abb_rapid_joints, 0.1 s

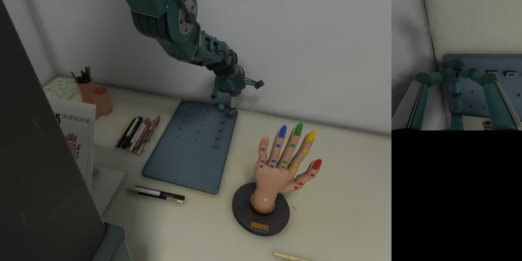R joints 16 24 37 -29 -17 -140, 535 -143 43, 12 0 -99, -85 52 -10, 18, tips 0 -17 152, 15 8 152, -15 9 152. Torso joints 837. Base. Camera -163 -214 553, 72 19 -67, 28 -96 3
MoveAbsJ [16.2,24.0,36.6,-28.7,-17.1,-139.5], vmax, fine, tool0;
g_MoveTo 17.5;
Set_thumb [0.0,-17.3,152.4];
Set_index [14.6,8.4,152.2];
Set_middle [-14.7,8.5,152.4];
Set_torso [836.6];
Set_base [0.0,0.0,0.0];

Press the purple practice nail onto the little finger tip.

MoveAbsJ [16.1,24.4,35.5,-30.1,-16.5,-138.1], vmax, fine, tool0;
g_MoveTo 17.4;
Set_thumb [0.0,-17.4,152.3];
Set_index [14.8,8.4,152.2];
Set_middle [-14.6,8.3,152.3];
Set_base [0.1,0.0,0.0];
